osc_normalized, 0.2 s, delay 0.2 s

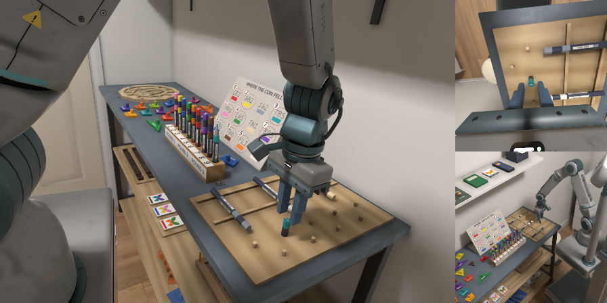R 478 88 63, 1 1 -100, -18 98 1, 26. Base. Camera 202 -280 391, 33 84 -43, 94 -33 7

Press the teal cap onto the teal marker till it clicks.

[0.000, -0.001, -0.057, 0.000, 0.000, 0.000, 0.53, 0.000, 0.000, 0.000]
